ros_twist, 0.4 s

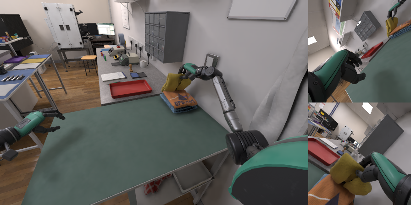R 654 -531 1093, 62 -1 -79, 79 0 62, 3, tips 17 43 122, 19 61 126, 4 60 126, -13 52 121, -28 54 109. L 669 138 982, 43 -56 -71, -43 56 -71, 30, tips 15 -24 124, 21 -69 126, 4 -69 126, -13 -70 121, -28 -71 109. Base. Head -28 32. Camera 104 -42 1393, 72 -40 -57, -47 -88 3

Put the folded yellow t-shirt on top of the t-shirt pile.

right_twist: {linear: {x: -0.052, y: 0.005, z: -0.024}, angular: {x: 0.00, y: 0.09, z: -0.01}}
right_gripper: {position: 0.001}
right_thumb: {thumb_x: 0.000, thumb_y: 0.000, thumb_z: 0.000}
right_index: {index_x: 0.000, index_y: 0.000, index_z: 0.000}
right_middle: {middle_x: 0.000, middle_y: 0.000, middle_z: 0.000}
right_ring: {ring_x: 0.000, ring_y: 0.000, ring_z: 0.000}
right_little: {little_x: 0.000, little_y: 0.000, little_z: 0.000}
left_twist: {linear: {x: 0.000, y: 0.000, z: 0.000}, angular: {x: 0.00, y: 0.00, z: 0.00}}
left_gripper: {position: 0.030}
left_thumb: {thumb_x: 0.000, thumb_y: 0.000, thumb_z: 0.000}
left_index: {index_x: 0.000, index_y: 0.000, index_z: 0.000}
left_middle: {middle_x: 0.000, middle_y: 0.000, middle_z: 0.000}
left_ring: {ring_x: 0.000, ring_y: 0.000, ring_z: 0.000}
left_little: {little_x: 0.000, little_y: 0.000, little_z: 0.000}
cmd_vel: {linear: {x: 0.000, y: 0.000}, angular: {z: 0.000}}
head: {pan: 0.00, tilt: 0.00}
